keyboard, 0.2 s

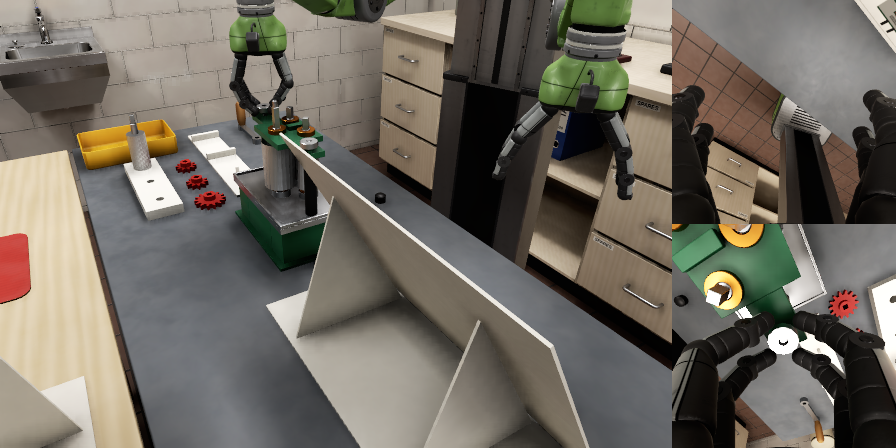R -129 282 868, 0 100 0, -100 0 -6, 14, tips 19 -15 146, 18 15 147, -18 15 147, -18 -15 147. L 288 285 588, 0 100 0, -93 0 38, 126, tips 18 74 147, 18 -74 147, -18 -74 147, -18 74 147. Base. Camera 1345, 0 52 85, 100 1 0

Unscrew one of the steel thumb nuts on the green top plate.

R> e1 x1
